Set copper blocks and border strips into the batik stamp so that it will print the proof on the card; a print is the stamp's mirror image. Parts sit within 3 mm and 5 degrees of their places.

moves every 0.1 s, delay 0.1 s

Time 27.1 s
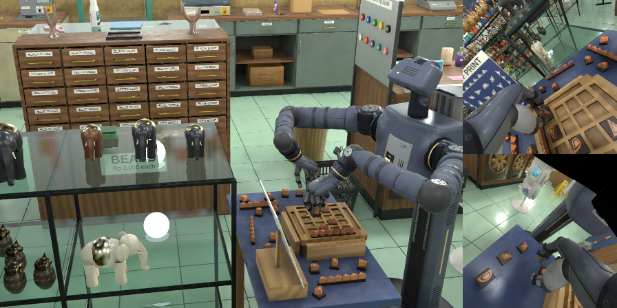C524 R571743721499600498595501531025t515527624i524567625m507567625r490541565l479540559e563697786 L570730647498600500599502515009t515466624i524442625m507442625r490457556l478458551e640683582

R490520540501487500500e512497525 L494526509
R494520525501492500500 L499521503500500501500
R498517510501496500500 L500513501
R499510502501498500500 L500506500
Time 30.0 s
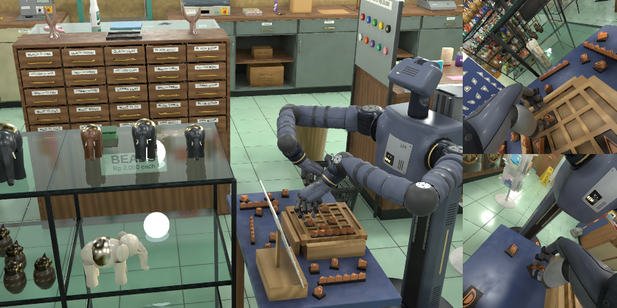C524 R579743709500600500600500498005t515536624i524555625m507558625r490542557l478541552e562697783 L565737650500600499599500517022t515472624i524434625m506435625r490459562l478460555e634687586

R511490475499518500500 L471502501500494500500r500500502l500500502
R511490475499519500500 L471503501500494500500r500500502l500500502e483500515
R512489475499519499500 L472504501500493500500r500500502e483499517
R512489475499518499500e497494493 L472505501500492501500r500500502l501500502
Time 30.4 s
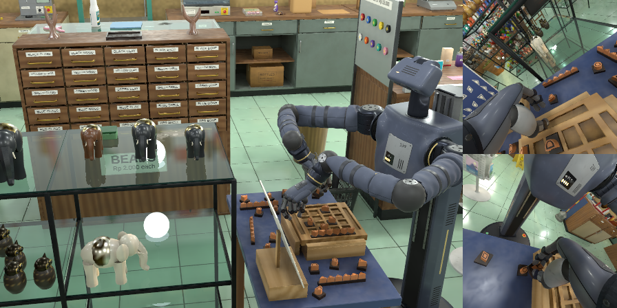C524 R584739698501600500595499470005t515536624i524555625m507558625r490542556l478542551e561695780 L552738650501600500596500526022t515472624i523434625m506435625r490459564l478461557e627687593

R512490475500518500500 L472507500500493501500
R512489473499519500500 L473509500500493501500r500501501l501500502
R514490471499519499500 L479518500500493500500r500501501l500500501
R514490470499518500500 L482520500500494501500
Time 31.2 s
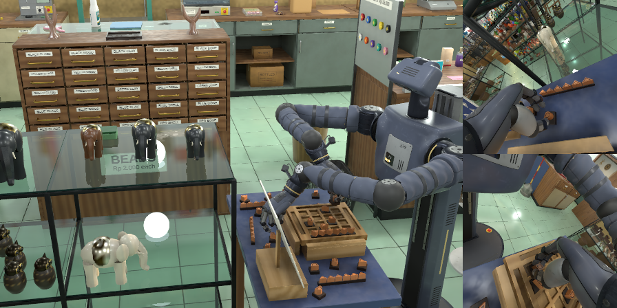C524 R595737675501600499569499428005t515536624i524555625m507558625r490542556l478542551e557691768 L538751650500600500591500541022t515472624i523434625m506435625r490460566l479461559e618695604

R500510499 L500503501
L501501501
R500501501499500500500
hold
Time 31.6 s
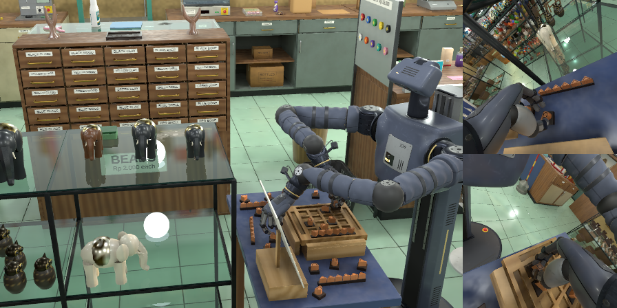C524 R595739675501600498568498426005t515536624i524555625m507558625r490542556l478542551e557692768 L538752650500600500591500541022t515472624i523434625m506435625r490460566l479461559e618695604

hold
R501502500499503499500 L500508500t500496500i500504500m500504500
R502504501499505499500 L500516500t500495500i500505500
R501506501499504499500 L500514500t500495500i500505500m500505500
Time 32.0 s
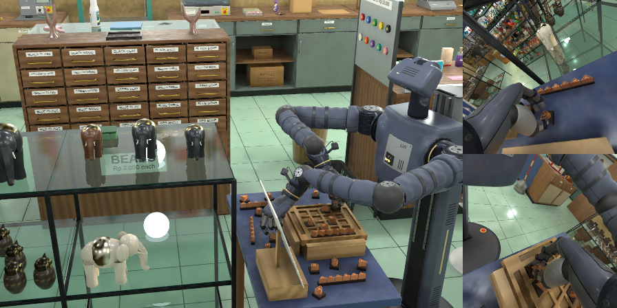C524 R595740675502600497565497424005t515536624i524555625m507558625r490542556l478542551e557693769 L538756650500600500591500542017t515469624i523437625m506437625r490460566l479461559e618697604

R500507500 L500507500t500495500i500505500m500505500
R500507500 Lt500496500i500505500m500505500
R500506500 Lt499500500i500501500m500505500
R500504500 Lt500497499i500502499m500501499
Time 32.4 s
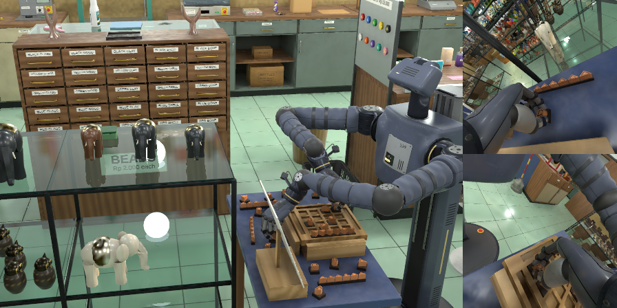C524 R595743675502600496564496423005t515536624i524554625m507558625r490542556l478542551e558694770 L537757650500600500591500541010t515467625i524441626m506442626r490460566l479461559e618698604

Lt501492497i499503498m500502498r500500498l500500499
Lt501488496i499505498m500502498r500500497l501500497
Lt501491498i499504499
Rt500507498i499497499m500495498r500501500 L500498500r500500497l501499497
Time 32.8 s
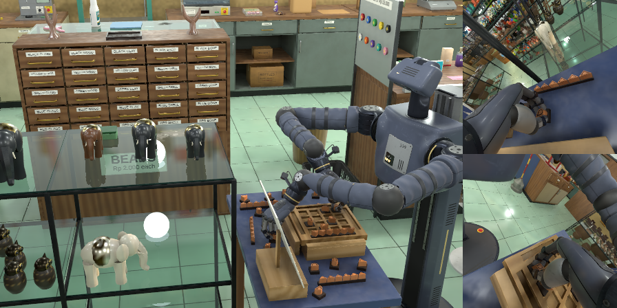C524 R595743675502600496564496423005t515536624i524555625m507558625r490542556l478542551e558694770 L538758650500600500591500541008t515465624i524441625m506442625r490460563l479461557e618698604

R500500500t500502499i500499499m500498499 L500491500500501500500i499505499r500500497l501499497
R500499500t500499500i500501500m500501500r500499500 L500482500500504500500
Rt500498500i500502500m500502500r500499500 L503473500500510500500t501492497m500504498r500500497l500500498e506483490
R501497500t500497500i500504500m500504500 L505466500500515501500l500500498e510479485
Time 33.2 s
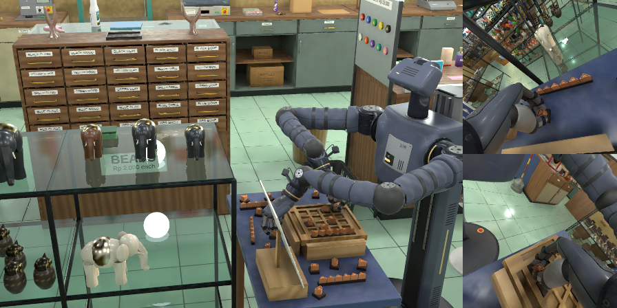C524 R595743675502600496564496423009t515534624i524556625m507560625r490542556l478542551e558694770 L538751650500600500594500535008t515465624i524441626m506442625r490460560l479460554e619694602

R501491500t500496500i500505500m500504500 L509467500500518501500t501491497i499506498r500499497l500500498
R499484502501501500500t500495500i500509500m500505500r500499502l500499503 L512472500500519500500l500499498
R490482513501505501500r500499506 L516478500500520500500
R481486526500509501500r500499505l501498506e509489536 L519483501500520500500t501490497r499499499
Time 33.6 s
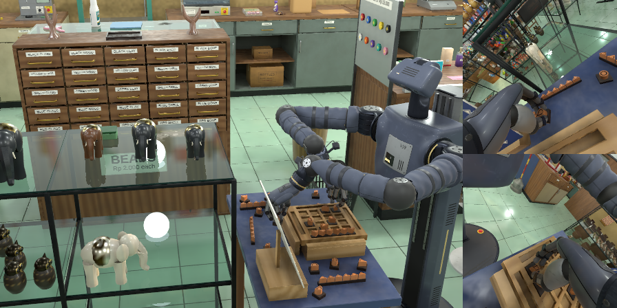C524 R594737677501600497561497421020t515529624i524564625m507565625r490541558l478541553e558692773 L543738650499600500600501507008t515465624i524441626m506442625r490459557l479459552e625688595

R476496535500512500500l501499503e515494547 L522488502500519500500l500499499
R474506538500513500500r500500505e519499548 L523491502500519500500r500499499
R473511537501514500500l500500502 L523494501501519500500r500499499
R473511536501515500500l500500503 L523495500501519500500
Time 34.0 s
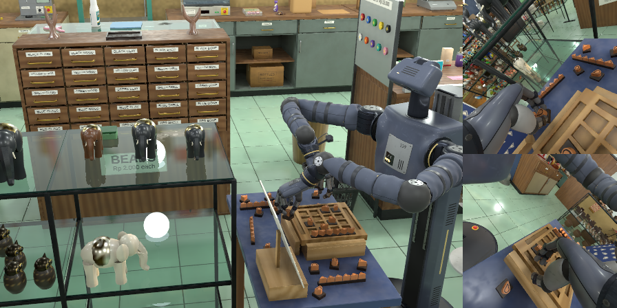C524 R583738693501600497545497411022t515528624i524566625m507566625r491540564l479540556e566691793 L553734651498600500598502478008t515465624i524441626m506442625r490458556l478458551e633687587

R474510535501516500500l500500502 L524496501500519499500
R475510535501516501500l500500502 L524496502500520499500
R475511536501516501500 L524496501500520500500
R475511536501516500500 L525496500501519500500
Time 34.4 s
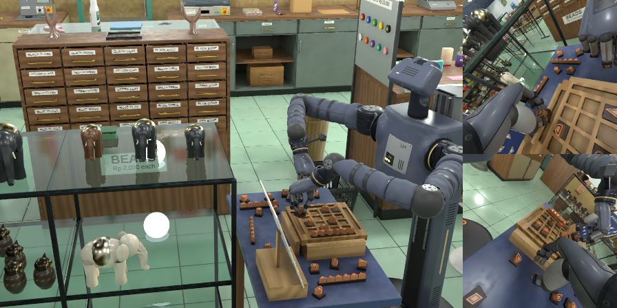C524 R571743708500600497522498402022t515528624i524566625m507566625r490541566l478539559e579692810 L563732651498600500587501451008t515465624i524441626m506442625r490458556l478458551e641688582

R474511536502515500500 L527497501501519500500e517500490
R473511536501514500500 L529500501500519500500
R473512536501513500500 L528507501500519500500
R475512534501511500500 L524515501500517499500
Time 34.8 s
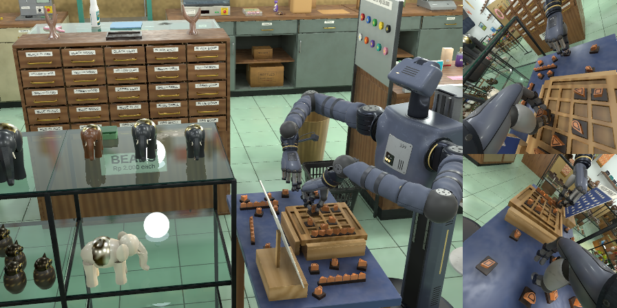C524 R560748724500600499501499400022t515528624i524566625m507566625r490541566l478539560e591692820 L575733652498600501569502428008t515465624i524441626m506442625r490458556l478458551e648690577

R483512523501507500500 L515518500500512499500
R491510512 L506517500500507500500
R496506505500501500500 L501510500
hold
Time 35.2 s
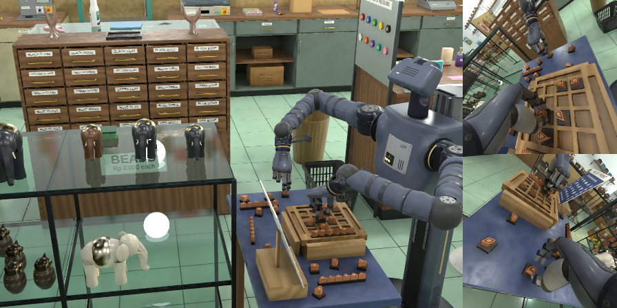C524 R555752731500600499494499400022t515528624i524566625m507566625r490541566l478539560e594692822 L579739652498600501560502420008t515465624i524441626m506442625r490458556l478458551e650694576

R500500500 L500500500
hold
R500501500t500503500i500496500m500496500 L500501500501500499500
R501508500i500495500m500495500 L500502500502500498500
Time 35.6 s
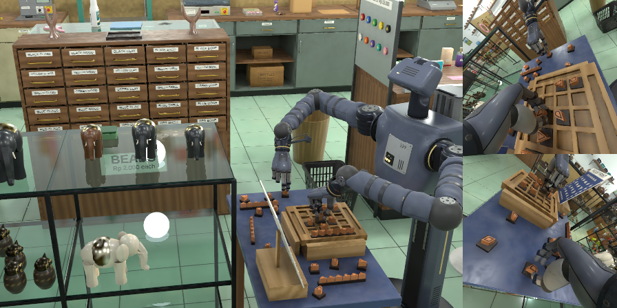C524 R555752731500600499494499400021t515529624i524565625m507565625r490541566l478539560e594692822 L579739652499600502560502420008t515465624i524441626m506442625r490458556l478458551e650694576

R501515500t500503500i500495500 L501504499503499497500
R501513500t500503500i500495500m500495500 L500506499
R500507500i500495500m500495500 L500507499
Rt500503500i500495500m500495500 L501507500
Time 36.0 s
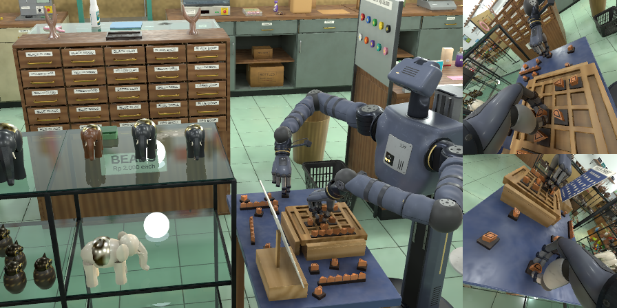C524 R555757731500600499494499400011t515532624i524559626m507559625r490541566l478539560e594693822 L579742652502600504561503421008t515465624i524441626m506442624r490458556l478458551e651696576

Rt500498500i500498500m500495500 L500507500
Rt501503499i499498499m499499499
Rt501508498i499497498m499498498r500500498l501500498
Rt501513496i499496498m499498497r500500497
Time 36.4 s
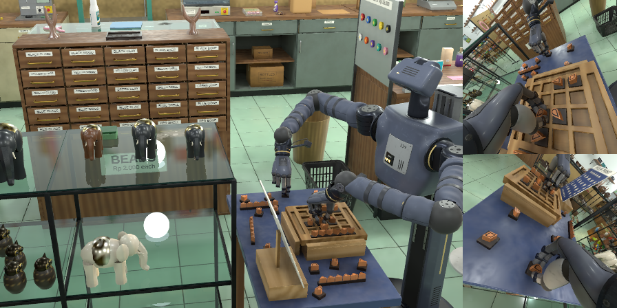C524 R555757731500600499494499400009t515532624i524557625m506557625r490541565l479539559e594693822 L579743652501600504561503421008t515465624i524441626m506442624r490458556l478458551e651697576

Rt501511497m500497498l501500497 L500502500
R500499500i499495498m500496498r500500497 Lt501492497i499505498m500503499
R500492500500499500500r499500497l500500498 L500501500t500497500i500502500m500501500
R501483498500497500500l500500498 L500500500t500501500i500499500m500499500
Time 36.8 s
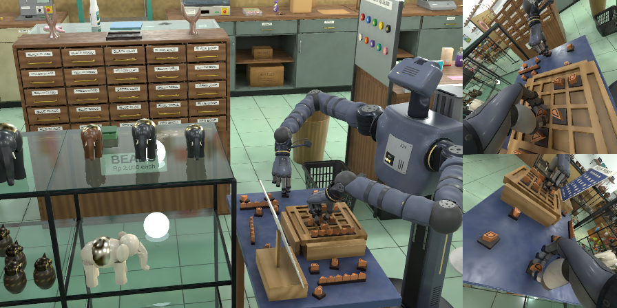C524 R555756731500600499494499400008t515534623i524557625m506557624r490540561l479540556e594693822 L579743652501600504561503421008t515465624i524441626m506442625r490458556l478458551e651697576

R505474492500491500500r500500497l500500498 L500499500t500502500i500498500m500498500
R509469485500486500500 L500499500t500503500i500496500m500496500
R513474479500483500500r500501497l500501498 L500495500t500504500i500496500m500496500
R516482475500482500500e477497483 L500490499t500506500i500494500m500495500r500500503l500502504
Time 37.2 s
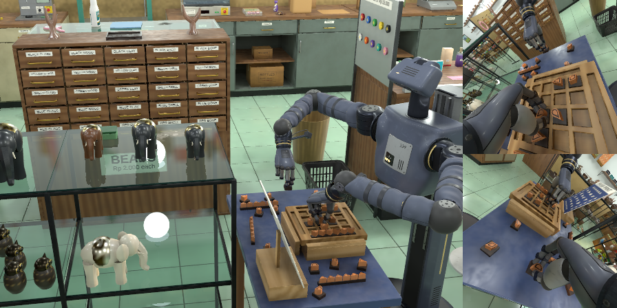C524 R559745726500600499513499401008t515534624i524557625m506557624r490541558l479540554e590692819 L579742652501600504561503421016t515468624i524437626m506438625r490458556l478458551e650696576

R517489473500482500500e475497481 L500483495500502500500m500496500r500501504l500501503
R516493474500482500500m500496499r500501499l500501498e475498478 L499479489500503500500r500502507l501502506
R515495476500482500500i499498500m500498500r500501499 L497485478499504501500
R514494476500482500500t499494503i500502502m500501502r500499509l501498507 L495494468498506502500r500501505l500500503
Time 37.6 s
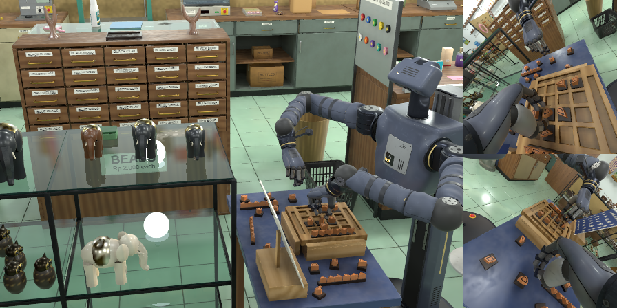C524 R566741714499600499539499408000t516542621i523553624m506553623r490542557l478541551e579691810 L578735647501600504558502418024t515473624i524433626m506434625r490460563l479461557e652694575

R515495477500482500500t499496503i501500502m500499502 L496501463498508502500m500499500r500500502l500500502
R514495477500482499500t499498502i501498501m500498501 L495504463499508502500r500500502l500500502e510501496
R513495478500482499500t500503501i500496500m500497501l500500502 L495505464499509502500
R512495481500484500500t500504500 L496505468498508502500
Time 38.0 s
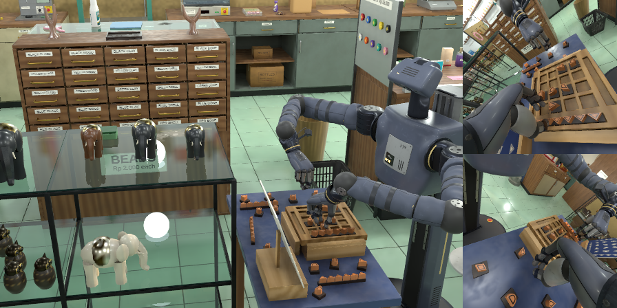C524 R572739704500600499563499422000t515539624i524552625m506551625r490540566l479539559e570692799 L576736631498600502547502412025t515473624i524433626m506433625r490460566l479461559e657695573

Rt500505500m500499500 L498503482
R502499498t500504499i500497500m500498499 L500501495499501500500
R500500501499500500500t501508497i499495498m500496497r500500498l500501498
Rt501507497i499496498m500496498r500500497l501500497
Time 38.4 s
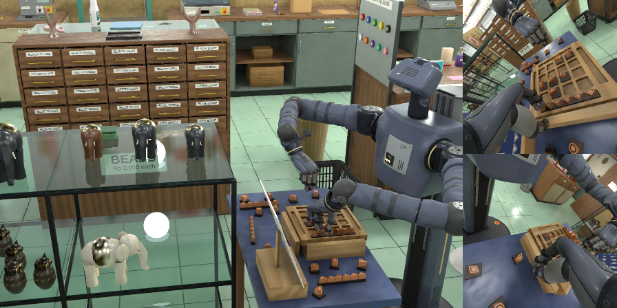C524 R573738702500600499568499427000t515541624i524550625m506550625r490540566l479539559e567692795 L576737626497600500544502410025t515473624i524433626m506433625r490460566l479461559e657696573

Rt500504499i499498499m500498499r500500497l501500497
Rr500500497l500500498
R499501502500501500500t500502500i500499500m500500499
R496504507500504500500t500496500i500506501m500506501r500500501l500500501
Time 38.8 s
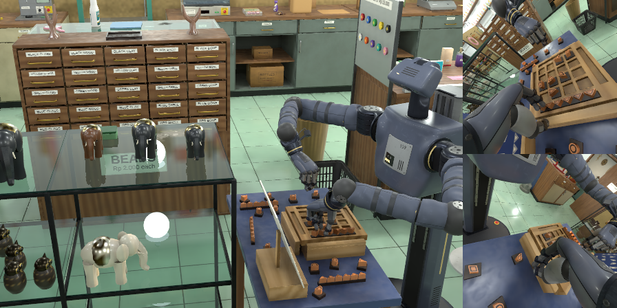C524 R573738702500600499568499427000t515541624i524550625m506551625r490540562l479539556e568692795 L576737626497600500544502410025t515473624i524433626m506433625r490460566l479461559e657696573

R493508512500508500500t500489500i501512501m500512500
R490510516500512500500t500487500i500514500m500514500r500501503l500500504
R489511517500515500500r500500502l500500502
R490511517501516500500r500500502l500500502
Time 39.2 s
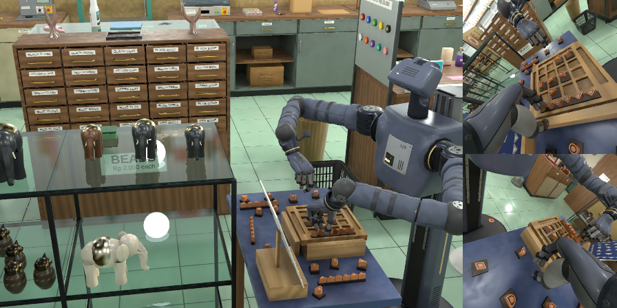C524 R569742708500600499555499416019t515530624i524564626m506564625r490541565l479539559e573693803 L576737626497600500544502410025t515473624i524433626m506433625r490460566l479461559e657696573

R491511516501516500500
R490510515500516500500
R489511515500516500500
R489513516500515500500
